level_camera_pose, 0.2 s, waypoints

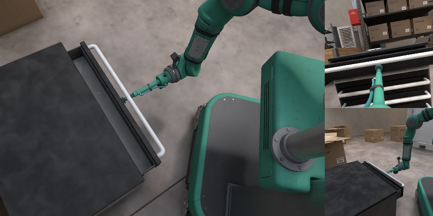R -66 715 300, -83 0 -55, -55 0 83, 0. Camera 1067, 11 92 37, 99 -11 0
R483679325417500445445500583000

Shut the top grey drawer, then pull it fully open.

R476679320417501444444500583000
